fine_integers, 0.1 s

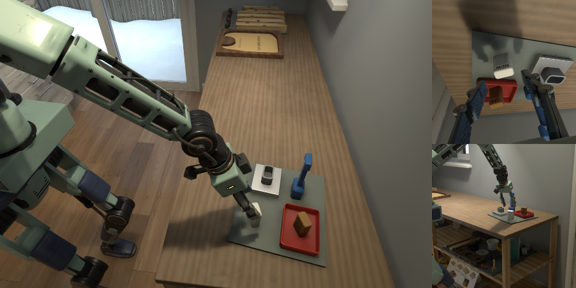R 670 3 127, 40 14 -91, -35 94 -1, 68. Camera 655 -371 707, -13 69 -71, 98 18 -1
66997,317,12735,-4836,26628,934,6807

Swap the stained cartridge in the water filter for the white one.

66864,464,11435,-4863,26688,972,6807
